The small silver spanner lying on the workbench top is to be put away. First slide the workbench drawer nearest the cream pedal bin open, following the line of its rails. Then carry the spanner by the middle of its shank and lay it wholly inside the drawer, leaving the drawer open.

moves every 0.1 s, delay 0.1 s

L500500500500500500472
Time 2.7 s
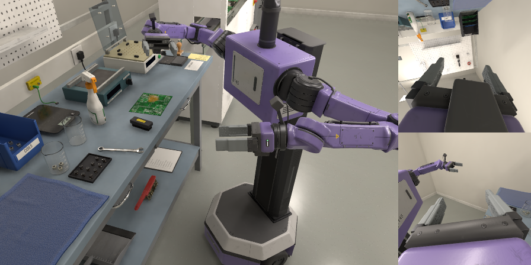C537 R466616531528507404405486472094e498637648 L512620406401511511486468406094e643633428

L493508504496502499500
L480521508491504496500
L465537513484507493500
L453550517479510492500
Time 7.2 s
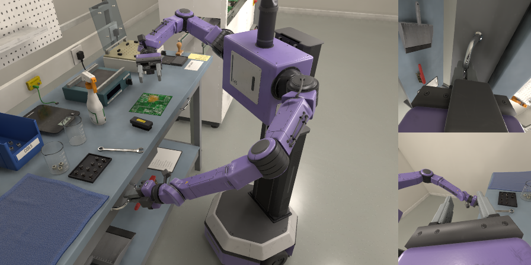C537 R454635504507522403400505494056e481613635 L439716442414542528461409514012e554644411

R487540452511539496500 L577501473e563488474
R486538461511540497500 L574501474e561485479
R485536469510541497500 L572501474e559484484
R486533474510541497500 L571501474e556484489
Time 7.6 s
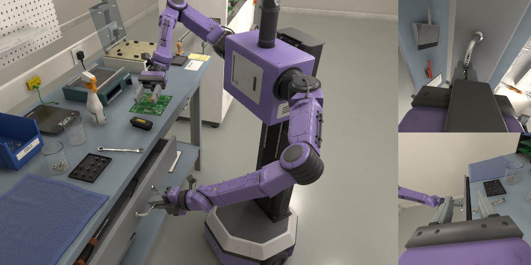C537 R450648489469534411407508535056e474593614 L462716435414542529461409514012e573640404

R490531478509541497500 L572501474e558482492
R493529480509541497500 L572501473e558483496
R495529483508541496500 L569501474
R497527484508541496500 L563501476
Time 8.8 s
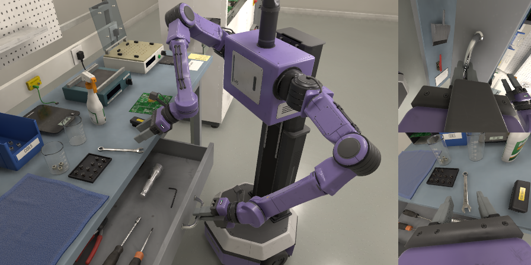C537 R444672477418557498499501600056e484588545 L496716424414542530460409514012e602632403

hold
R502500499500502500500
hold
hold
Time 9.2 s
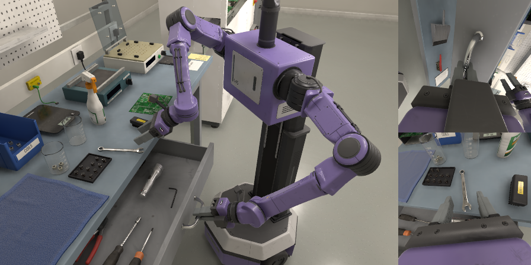C537 R445673476418558504505500600056e485591541 L497716424414542529461409513012e602632403

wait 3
R503498499
R504498498
hold
hold
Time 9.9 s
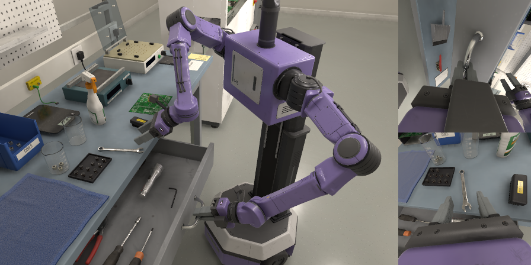C537 R445672476418558504505500600056e485590541 L497716424414542529461409513012e602632403

hold
hold
R491503499501500500480 L514498491500499499529
R478509499 L522495488500498500500
R464514499 L534491481501495501500
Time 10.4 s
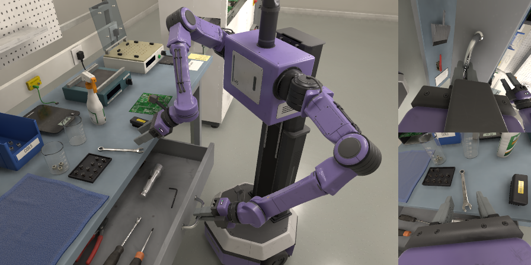C537 R443673476418558504505500600036e484592541 L500716422414542529460409513040e605632404

R456519499e486520500 L537490480503492504500
R455523501 L536493476504489505500
R460526501 L533497475505487507500
R472525501 L528500476505487507500
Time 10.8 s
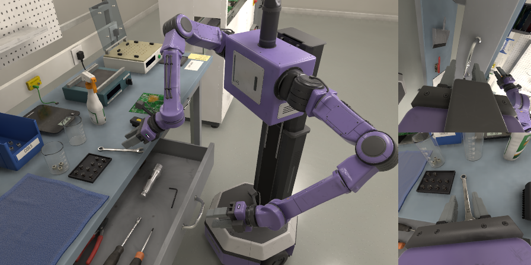C537 R429680476419558505506499600036e480599540 L511713415409537521463407506041e621634410

R483521500 L523501479504488506500
R492514500 L516501486503492504500
R497507500
hold
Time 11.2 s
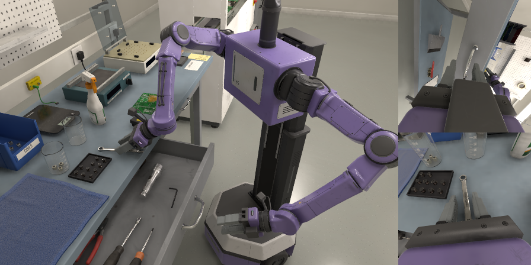C537 R425686476418558505505499600036e478603540 L517714409406531513468405499041e626636413

hold
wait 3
R499500500
R498500500
hold
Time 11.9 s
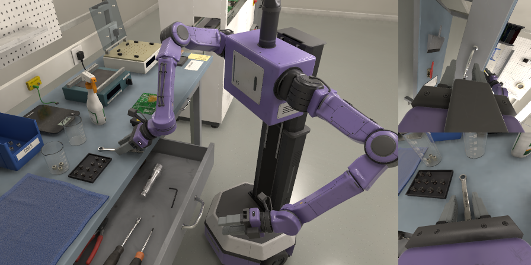C537 R425686476418558504505500600036e478603540 L517714409406531512468405499041e626636413

hold
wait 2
R500500501499500500464
hold
hold
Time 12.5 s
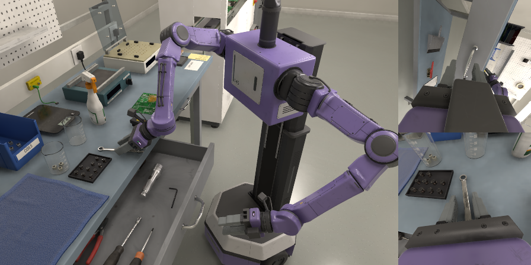C537 R425686476418558504505500600036e478603540 L517714409406531512468405499041e626636413

hold
hold
hold
hold
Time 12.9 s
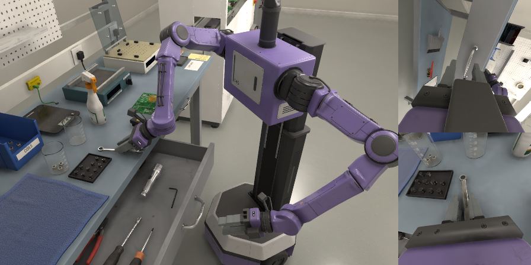C537 R425686476418558504505500600013e478603540 L517714409406531512468405499041e626636413

hold
R500494500
R500483500
R503468498500498500500
R509455494500493500500
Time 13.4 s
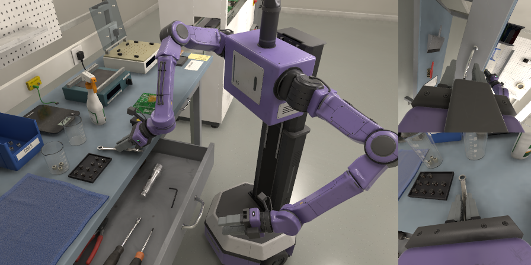C537 R425683476418558504505500600013e478602540 L517714409406531512468405498041e626636413

R518455486500485500500
R529469477500476501500
R537487469500469501500
R541502464500465501500
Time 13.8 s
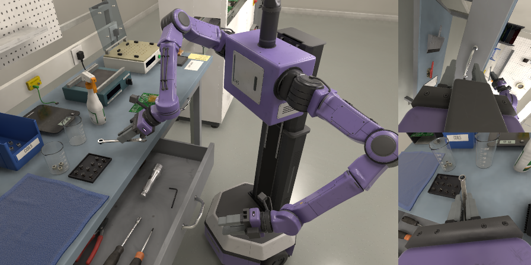C537 R430671471419557490488500599013e479593546 L517714409406531512468405499041e626636413

R541511461500463500500
R540516460500462500500e493506506
R539519458500461499500e491511504
R537521457500461500500
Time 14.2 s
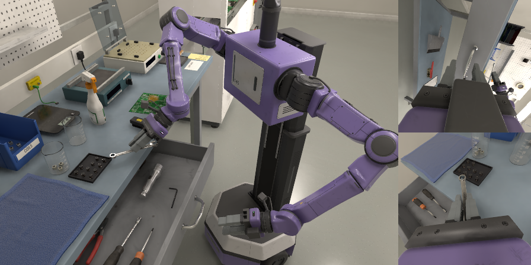C537 R443674459429557459451500587013e478592548 L517714409406531512468405499041e626636413

R536522457500462499500
R533523458500463500500
R530522462500466500500
R525519467500470500500
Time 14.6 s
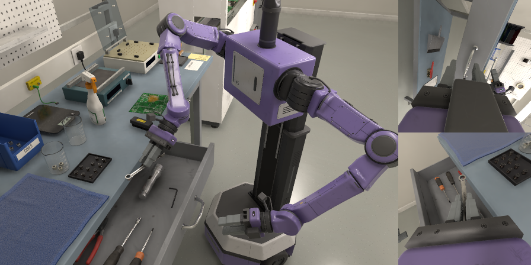C537 R456682444454558432417500556013e473600548 L517714409406531512468405499041e626636414

R519514476500477500500
R511508485
R505505493499493500500
R502502497
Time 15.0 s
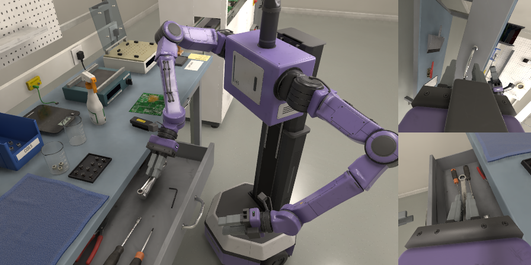C537 R460685437468558425408500539013e472605548 L517714409406531512468405498041e626636414

hold
hold
hold
R498512498
R497527494
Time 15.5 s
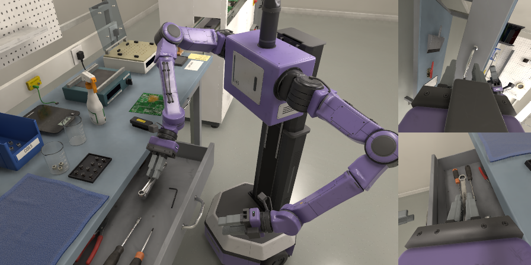C537 R461686437469557424407500538013e471606548 L517714409406531512468405499041e626636414

R496545490
R495556487
R494563486
R495565487500500500500e508558483
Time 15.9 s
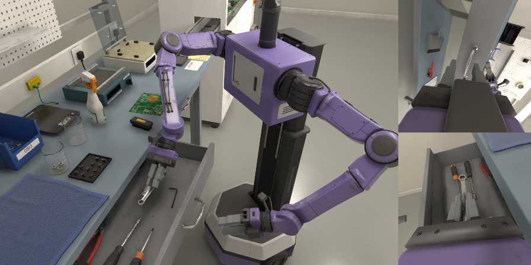C537 R459699434469557424407500538013e471621543 L517714409406531512468405499041e626636414

R496561490
R498554494
R499542497
R500531499
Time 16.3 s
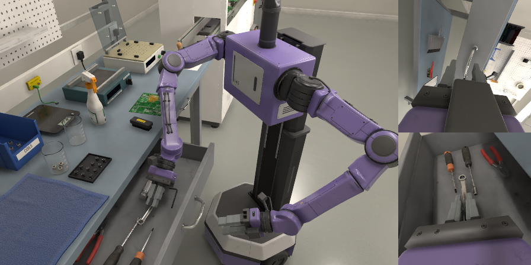C537 R458718430469557424407500538013e474637539 L517714409406531512468405498041e626636414

hold
R500508500
hold
hold
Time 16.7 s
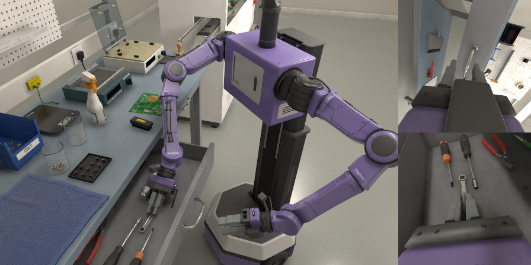C537 R458724430469557424407500538013e475642539 L517714409406531512468405499041e626636414

hold
R500500500500500500518
hold
hold
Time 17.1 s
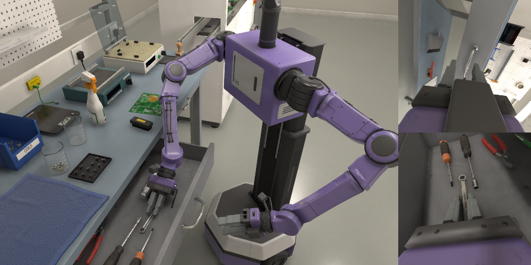C537 R458724430469557424407500538031e475642539 L517714409406531512468405499041e626636414

hold
R500498501
R501486503
R502471505
R503452508
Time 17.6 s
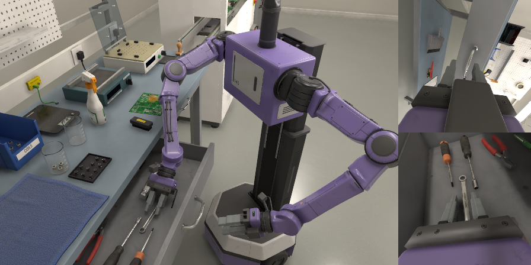C537 R458721431469557424407500538031e474639539 L517714409406531512468405498041e626636414

R505440513
R507432517e490434516
R508429522
R509429524
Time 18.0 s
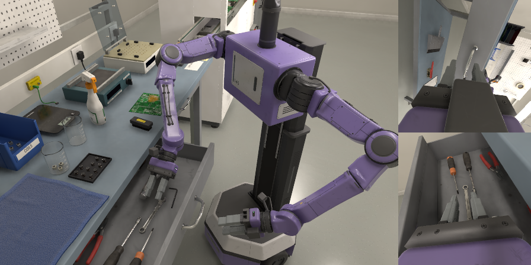C537 R460701435469557424407500538031e470620544 L517714409406531512468405499041e626636414

R510431525
R510439522
R508450519
R505467512
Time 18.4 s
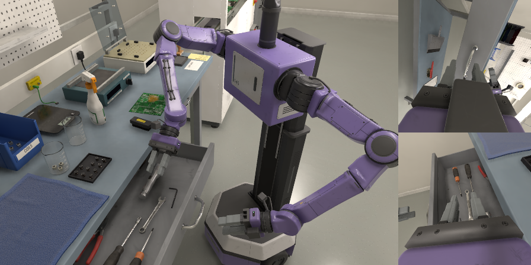C537 R463681442469557424407500538031e470602553 L517714409406531512469405499041e626636414

hold
hold
hold
hold
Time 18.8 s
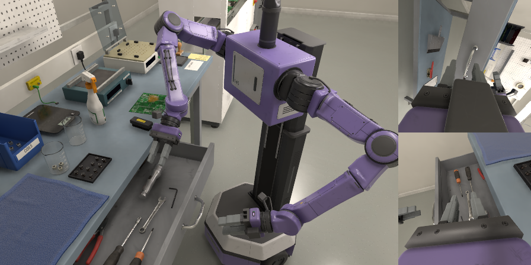C537 R463677444469557424407500538031e471598555 L517714409406531512468405499041e627636414

hold
hold
hold
hold
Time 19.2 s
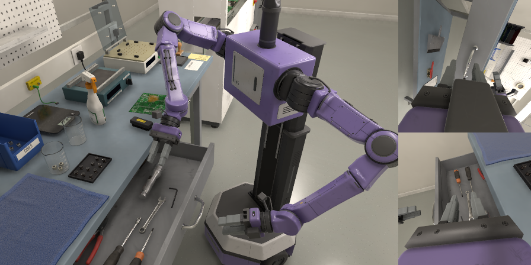C537 R463677444469557424407500538031e471598555 L517714409406531512468405499041e627636414

hold
hold
hold
hold
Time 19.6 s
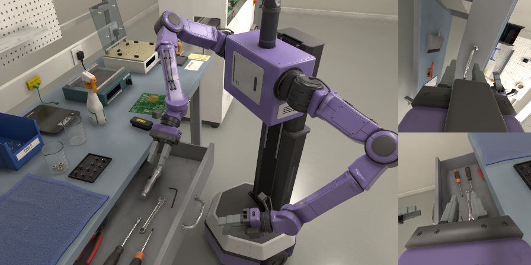C537 R463677444469557424407500538031e471598555 L517714409406531512468405499041e627636414

done
